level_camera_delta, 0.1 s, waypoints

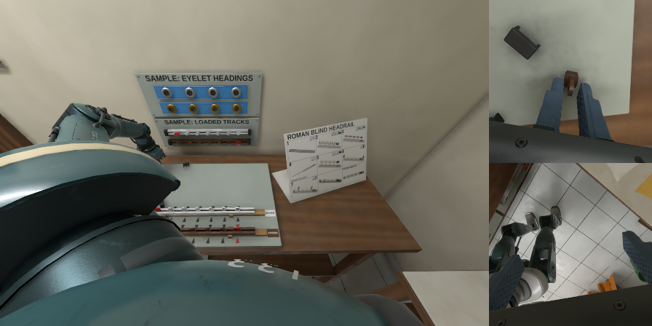R 405 124 -112, 0 100 0, 77 0 -64, 110. L -421 561 568, 0 100 1, -93 0 36, 17. Base. Head 40 43. Camera 615, 0 68 73, 100 0 0

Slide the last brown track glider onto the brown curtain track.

R500499500501500500500 L500499500500500500500 B500500500 E500500
